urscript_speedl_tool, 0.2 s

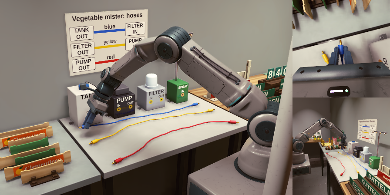R -240 581 1148, -47 87 -19, -38 -1 93, 13. Camera 1490, 1 37 93, 100 -1 0

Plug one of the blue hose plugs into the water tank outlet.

speedl(in_tool([0.039, 0.001, -0.102, -0.33, 0.00, 0.57]), a=5)
rq_move(255)
